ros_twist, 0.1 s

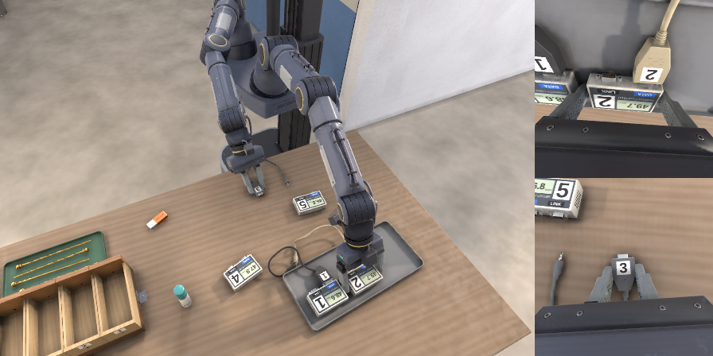R 314 515 819, -4 58 -81, 100 5 -1, 32. L 206 912 822, 1 43 -90, -100 0 -1, 97. Camera 577 1083 1665, -29 -54 -79, -88 48 0

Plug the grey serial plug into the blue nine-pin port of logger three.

right_twist: {linear: {x: -0.002, y: -0.006, z: 0.046}, angular: {x: 0.00, y: 0.00, z: 0.00}}
right_gripper: {position: 0.000}
left_twist: {linear: {x: 0.000, y: -0.002, z: 0.060}, angular: {x: 0.00, y: 0.00, z: 0.00}}
left_gripper: {position: 0.104}
